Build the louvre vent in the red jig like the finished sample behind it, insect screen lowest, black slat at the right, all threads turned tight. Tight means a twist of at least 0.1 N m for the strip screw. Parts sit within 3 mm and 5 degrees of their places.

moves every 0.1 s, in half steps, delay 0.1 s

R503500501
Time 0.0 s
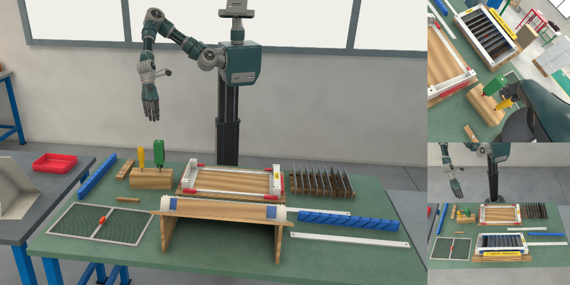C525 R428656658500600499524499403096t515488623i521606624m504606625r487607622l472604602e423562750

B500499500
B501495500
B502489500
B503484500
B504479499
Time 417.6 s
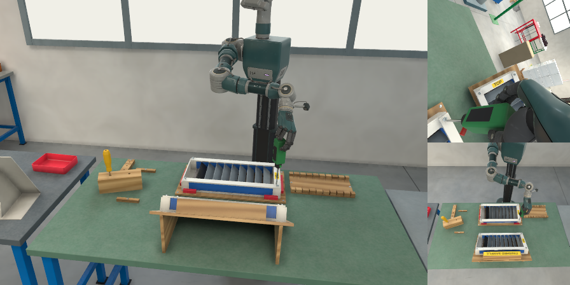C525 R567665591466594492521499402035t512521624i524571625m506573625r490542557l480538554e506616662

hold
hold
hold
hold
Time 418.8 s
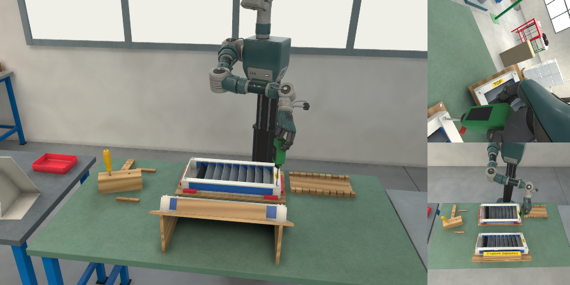C525 R566665591466594493521500402036t514521624i524571625m507572625r490542557l480538554e506616662

hold
R500498504
R497498503
hold
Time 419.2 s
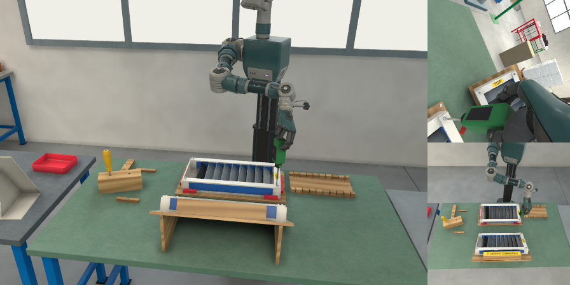C525 R566665591466594493521500402036t514521624i524571625m507572625r490542557l480538554e505616662

R499498503
hold
hold
R501494504500496500500
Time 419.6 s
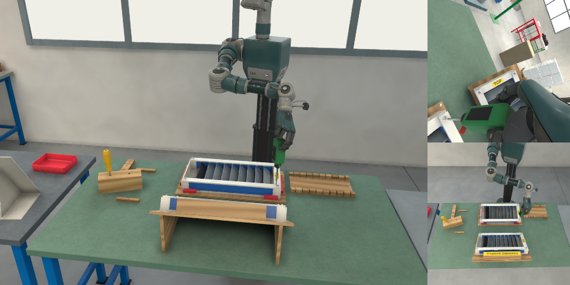C525 R566665591466594493521500402036t514521624i524571625m507572625r490542557l480538554e505616662

R501492504500494500500
R500490504500492500500
R500492504
R501494502500496500500
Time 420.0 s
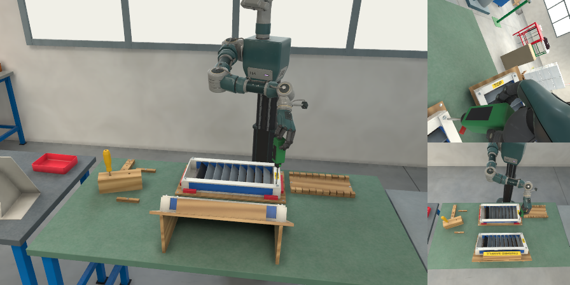C525 R566664591467594491525500403036t514521624i524571625m507572625r490542557l480538554e504615662

R501496502500496500500
R501496502
hold
hold
hold
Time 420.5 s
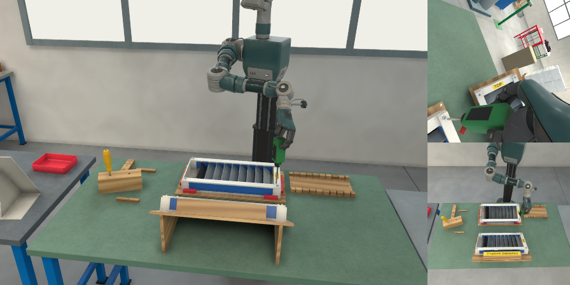C525 R566663591467594491527500404036t514521624i524571625m507572625r490542557l480538554e503615662

R500488506499502503500
R497478510499504503500e500482496
R495476515500508504500
R491482516500510504500
R496490512501508504500
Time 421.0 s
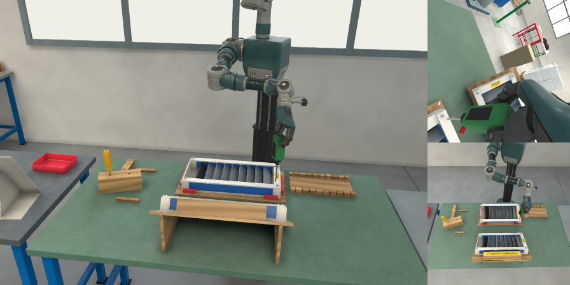C525 R565660593465593492523500403036t514521624i524571625m507572625r490542557l480538554e503612661

R498494505
hold
hold
hold
